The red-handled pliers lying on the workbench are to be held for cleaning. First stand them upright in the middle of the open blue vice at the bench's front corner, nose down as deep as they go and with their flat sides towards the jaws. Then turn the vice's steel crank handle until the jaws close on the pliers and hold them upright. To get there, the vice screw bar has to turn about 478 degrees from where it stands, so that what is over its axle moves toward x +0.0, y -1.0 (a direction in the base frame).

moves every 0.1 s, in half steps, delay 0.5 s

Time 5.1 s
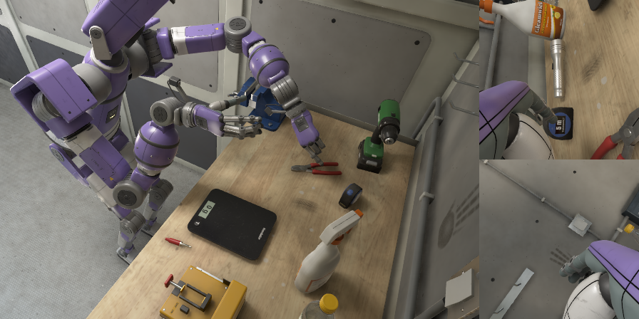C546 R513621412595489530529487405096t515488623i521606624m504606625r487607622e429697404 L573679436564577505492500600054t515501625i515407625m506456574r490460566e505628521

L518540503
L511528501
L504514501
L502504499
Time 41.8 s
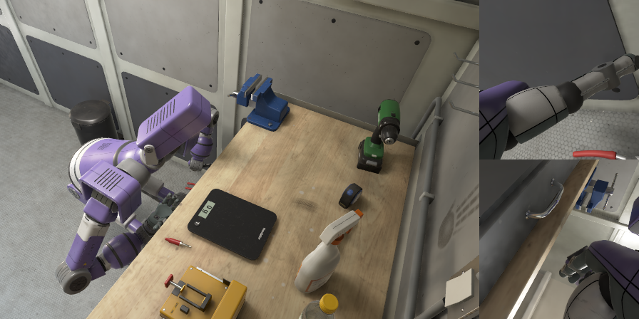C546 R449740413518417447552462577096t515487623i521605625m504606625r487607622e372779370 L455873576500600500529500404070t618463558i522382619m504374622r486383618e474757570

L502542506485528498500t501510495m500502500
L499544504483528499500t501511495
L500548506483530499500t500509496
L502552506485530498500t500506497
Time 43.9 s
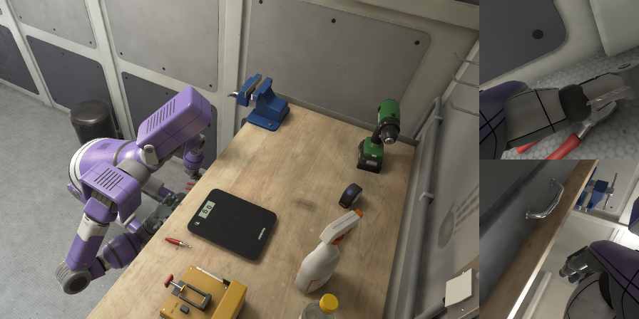C546 R449740413518417447552462577096t515487623i521605625m504606625r487607622e372779370 L456910577495597475483474405096t622491544i522382619m504378622r486383618e457786553

L500502492m500500501
L499502484499496498500m500501501
L499502475500492500500m501502502
L498504467502486499500m501504502
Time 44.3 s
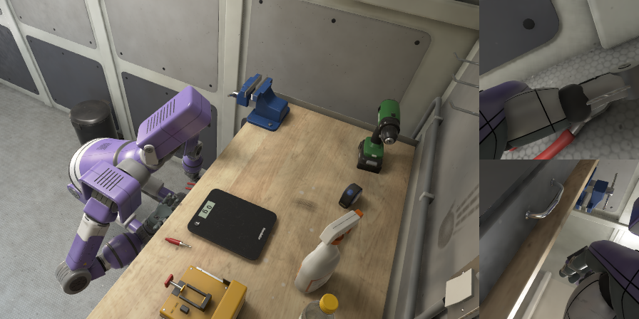C546 R449740413518417447552462577096t515487623i521605625m504606625r487607622e372779370 L456914577495597475483474405095t622491545i522382619m504378622r486383618e454791547

L499504456502482499500m501505502r501502502e528500496
L502504449502480499500i501499500r502502502
L503504449502478501500i501499499r502502502
L505504448501478502500r502505502e528504483
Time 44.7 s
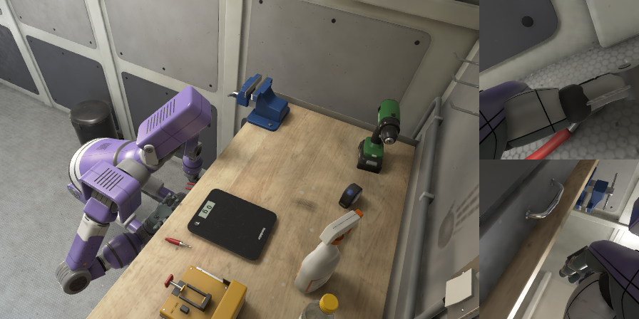C546 R449740412518417447552462577096t515487623i521605625m504606625r487607622e372779370 L456914574497597476485475404096t622491545i522382619m504377622r486381617e455790547

L505504448501478502500i500501501r500505502e528504481
L508504450502478501500i500502501r499503501
L511506447502478501500r498502501
L514506450502478499500i499502501r497501500
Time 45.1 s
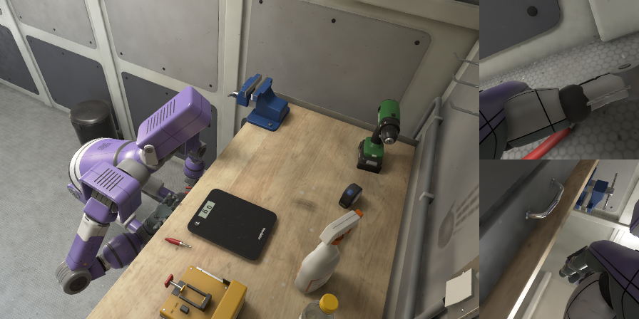C546 R449740413518417447552462577096t515487623i521605625m504606625r487607622e372779370 L456915565500598479499479402095t622491545i523381618m505379623r487381617e461790546

L516504449502478499500i499502501r497500500
L517504451501478502500r498499499
L518504455501478502500r500500499
L516502462500482500500i501502501r502500500
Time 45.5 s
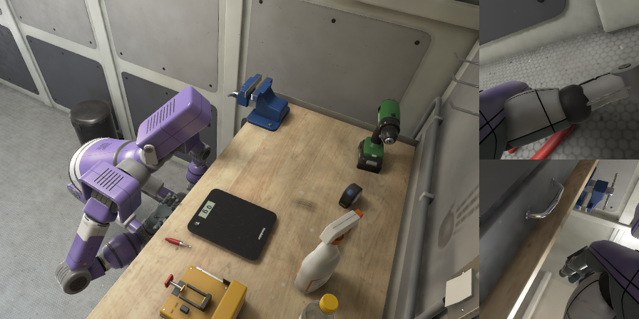C546 R449740412518417447552462577096t515487623i521605625m504606625r487607622e372779370 L458915556503598482514482403095t622491545i523382618m505380623r487383618e466791542

L510494476500488500500r504502501
L502480493502494501500i502502501r504503502
L493466506508498498500i501502501r501501501
L484460511513498494500i500502501r499500500
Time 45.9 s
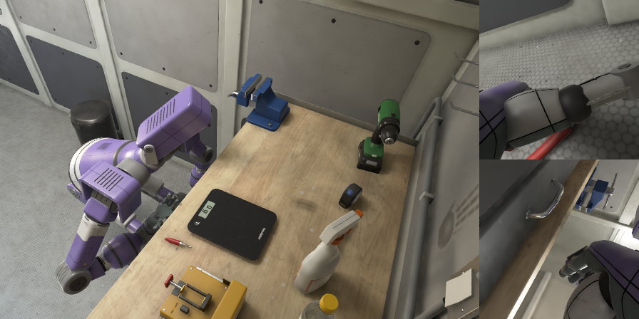C546 R449740412518417447552462577096t515487623i521605625m504606625r487607622e372779370 L462916546505599485530484406095t622491545i522382618m505379623r484382617e469792538

L472470512517498488500i499502501
L464484511520498482500
L461492510521498479500
L465494508520500482500
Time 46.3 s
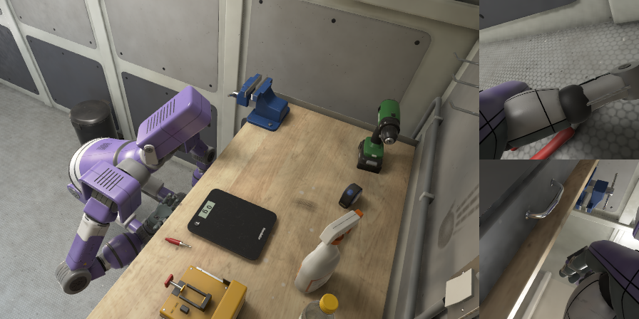C546 R449740413518417447552462577096t515487623i521605625m504606625r487607622e372779370 L463912544506599488535487407093t622491545i523384619m505381624r488384619e471790540

L473494506514500485500
L480496504509498489500
L490498503
hold
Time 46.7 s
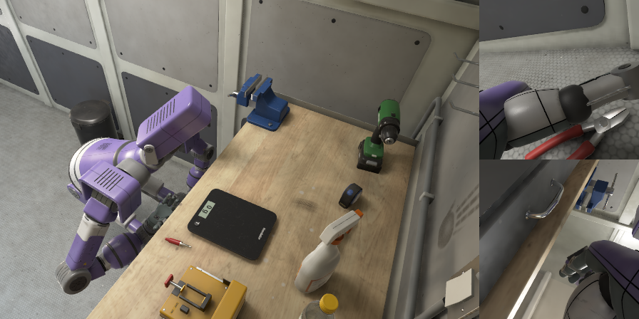C546 R449740413518417447552462577096t515487623i521605625m504606625r487607622e372779370 L456907547518598502536495407092t622491545i523386620m505381624r487384618e467791541

L500500500
hold
hold
Lt495506514i498501501m500508502r500501500
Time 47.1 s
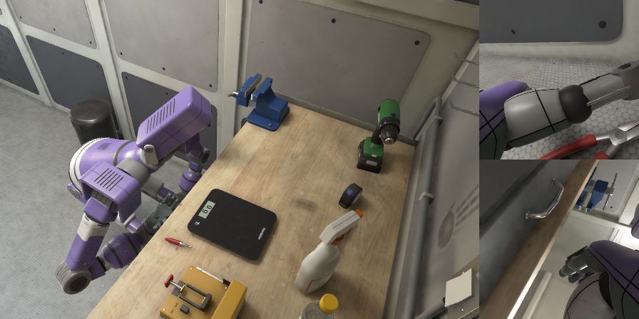C546 R449740413518417447552462577096t515487623i521605625m504606625r487607622e372779370 L452906548526596510536500407092t622491545i523386620m505381624r487384618e463793539

Lt477517542i496504502m499537500r500523504
Lt451523561i494507503m500563480r501557493
Lt423518560i495508503m501563456r503571464
Lt416506539m502538453r503551446
Li498502501m501513470r502521456
hold
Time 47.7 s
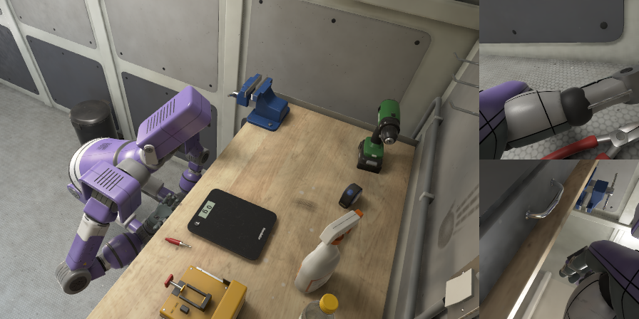C546 R449740413518417447552462577096t515487623i521605625m504606625r487607622e372779370 L452906548526596510536500407092t617497561i521387621m505393626r487389620e463793539

Lt489498501m500501496r500500494
L500502500502500499500t496496501i500502501m500500498
L501510502501498498500t497491501i500507501
L501518504501496496500t499487501i500512501
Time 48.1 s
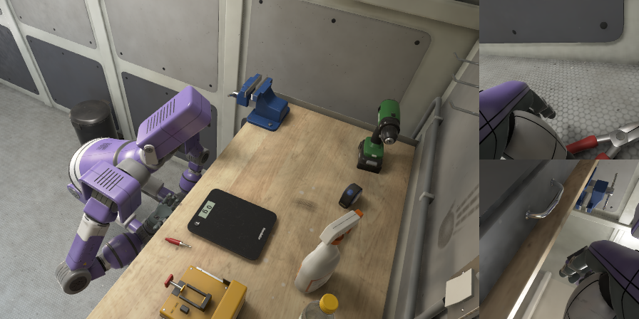C546 R449740413518417447552462577096t515487623i521605625m504606625r487607622e372779370 L452906548526596510536500407074t526514622i516394624m506456578r490460572e463793539

L504528507503494495500t499486500i500513500
L506536507503492495500t500496501i500503501m500500499r500500499
L507538504503494495500t500491501i500508501m500500497r500500498
L507536504t500497500i500501500m501500500r501500500
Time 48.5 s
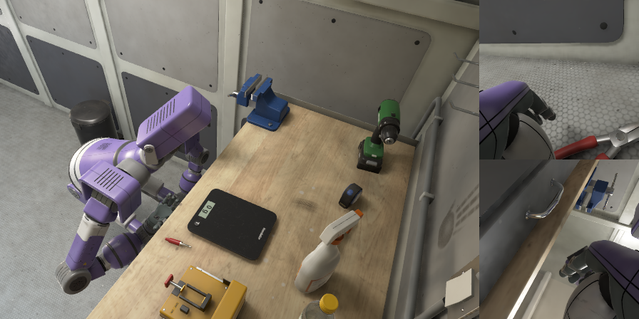C546 R449740413518417447552462577096t515487623i521605625m504606625r487607622e372779370 L452907548526596510537500407067t516509624i515399625m506456575r490460566e463794537

L505528503t500492500i500507500m501500500r500500499
L505518503t500490499i500508499m500500498r500499498
Lt500502499i500499499m500500501r500500501
Lt500498500i500500499r500500501
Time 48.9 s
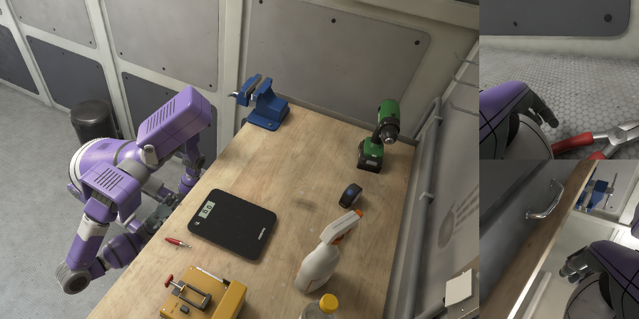C546 R449740413518417447552462577096t515487623i521605625m504606625r487607622e372779370 L454914550530595513541500409050t515498625i515409626m506456573r490460565e457799529

L504504499t500493500i500506500m500500499r500500499
L504504499t500495500i500504500m500500497r500500497
Lt500496500i500502500
Lt500497500i500501500m500500497r500499498
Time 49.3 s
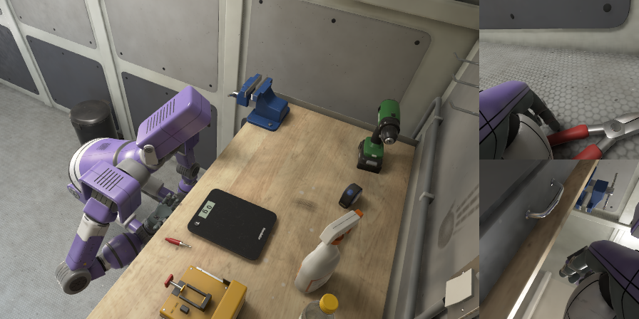C546 R449740412518417447552462577096t515487623i521605625m504606625r487607622e372779370 L454918550530595513541500409043t515494624i515414626m506456572r490459564e453801522

Lt500492500i500504500m500500499r500499499
Lt501484500i501513500m500500499
L503502497t501475498i501522498m500500498r500500498
Lt501469496i502527497m500500497r500500497
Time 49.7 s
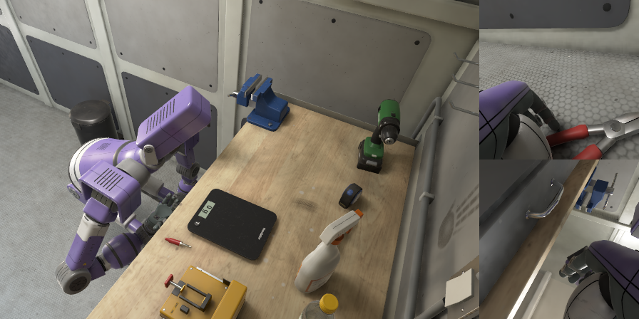C546 R449740412518417447552462577096t515487623i521605625m504606625r487607622e372779370 L454918550530595513541500409044t515494624i515414625m507456570r490459562e453801522

Lt501473495i502523496m500500497
Lt500473494i502524495m500500497r500499497
Lm500500497
Lt500473494i502525494r500499498
hold
Lm500499498r500499498
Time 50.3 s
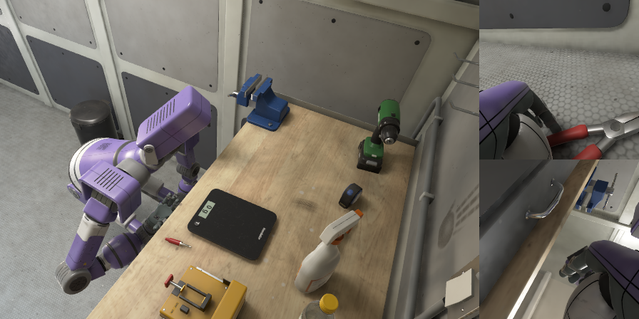C546 R449740412518417447552462577096t515487623i521605625m504606625r487607622e372779370 L455918550530595513541500409030t517485624i516423625m507456567r490459560e453801522

hold
hold
hold
hold
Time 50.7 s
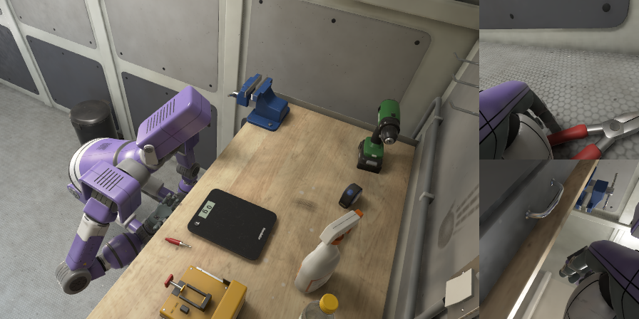C546 R449740412518417447552462577096t515487623i521605625m504606625r487607622e372779370 L455918550530594513541500409030t516484624i515423625m507455563r490457555e453801521

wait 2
L502496499
L502484499
L501462502
R500500500 L500440506
L500424513500502500500
L499422519500506500500
L498422528500508500500
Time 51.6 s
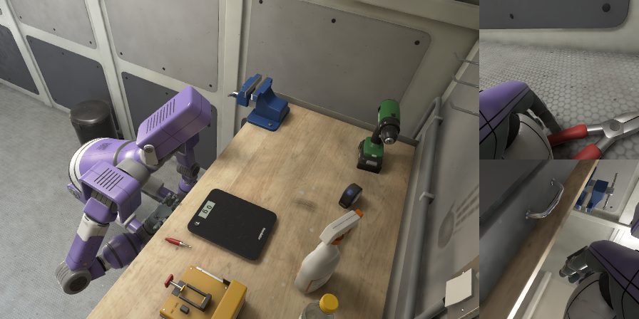C546 R449740413518417447552462577096t515487623i521605625m504606625r487607622e372779370 L455918550530595513541500409029t515483624i515423625m507455563r490457555e455800525

L497428530500508500500
L496428535501508498500
L496430535499510498500
L497434532500510500500
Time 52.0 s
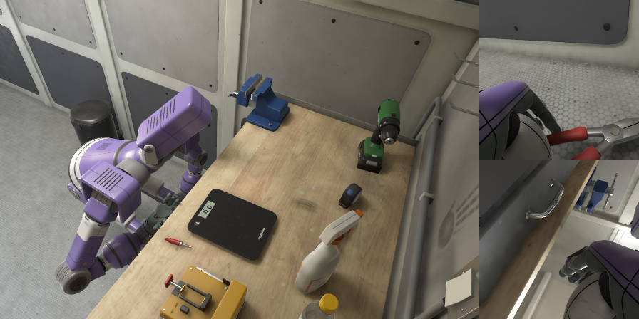C546 R449740413518417447552462577096t515487623i521605625m504606625r487607622e372779370 L455904552530595513540500408029t514483624i515423625m507455563r490457555e465791543

L498440528500508500500t504474494e521458534
L498454521500506500500
L498468515
L498482509502502499500
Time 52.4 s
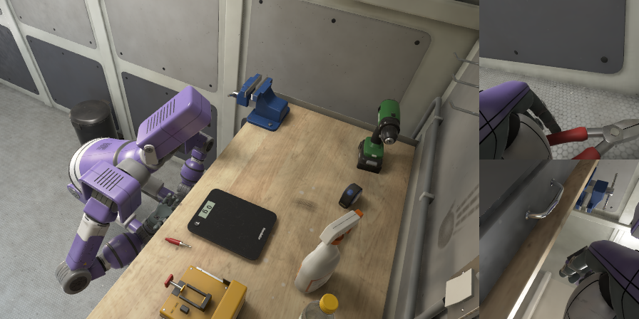C546 R450740413518417447552462577096t515487623i521605625m504606625r487607622e372779370 L454889558531594511534500406029t514483624i515423625m507455563r490457555e470780555

hold
hold
hold
L485490505500498506500
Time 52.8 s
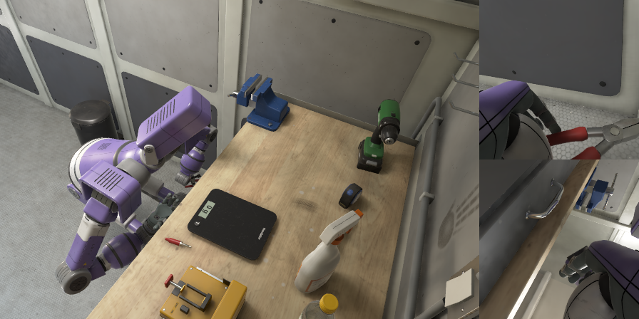C546 R450740413518417447552462577096t515487623i521605625m504606625r487607622e372779370 L454877564531595509529500404029t516483624i515423625m507455563r490457555e473772561

L469480509498496515500
L450468513499494523500
L439462514498494530500
L434458518500494534500
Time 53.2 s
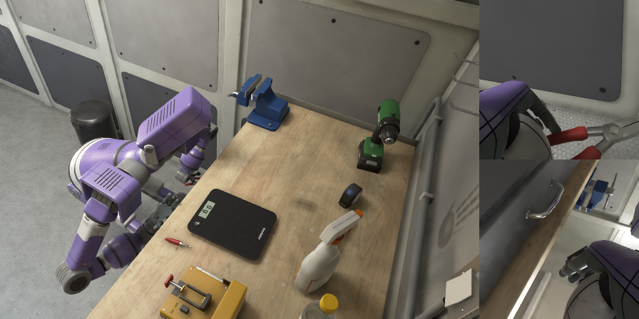C546 R449740413518417447552462577096t515487623i521605625m504606625r487607622e372779370 L453876564531594510528500404029t516483624i515423625m507455563r490457555e473772561

L434458518500492534500
L436458517501492531500
L436458517499492532500
L432458518500492534500
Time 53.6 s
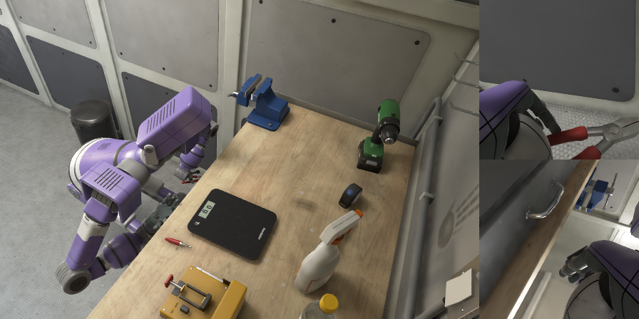C546 R450740413518417447552462577096t515487623i521605625m504606625r487607622e372779370 L445871566519598510531504405029t516483624i515423625m507455563r490457555e474767565

L434460518500494534500
L440464516500494529500
L448468514500494527500t501474494
L459474510500494521500
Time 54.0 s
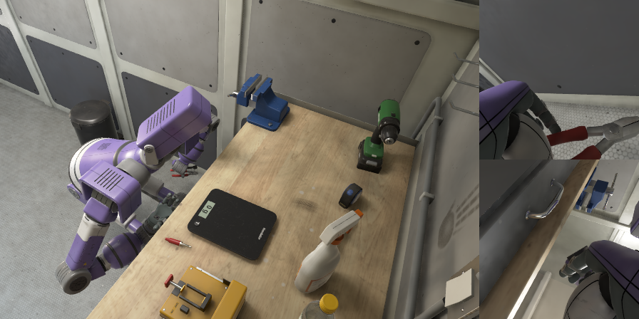C546 R449740413518417447552462577096t515487623i521605625m504606625r487607622e372779370 L430863570495599510534511407029t516483624i515423625m507455563r490457555e475761568

L469480509500496515500
L485490505500498508500
hold
L500500500
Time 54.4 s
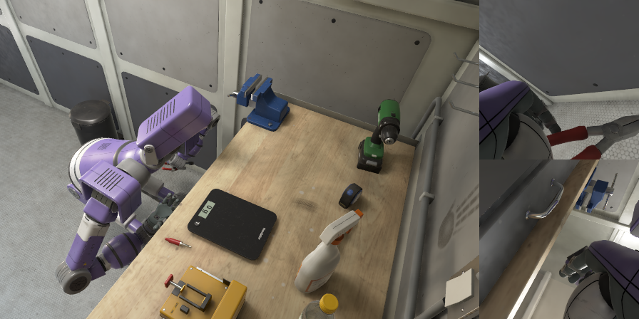C546 R449740413518417447552462577096t515487623i521605625m504606625r487607622e372779370 L416854574472595509535519408029t517483624i515423625m507455563r490457555e475757570

hold
L500498500
R500496500 L500496500
R500490500e497494503 L500490500e501490502
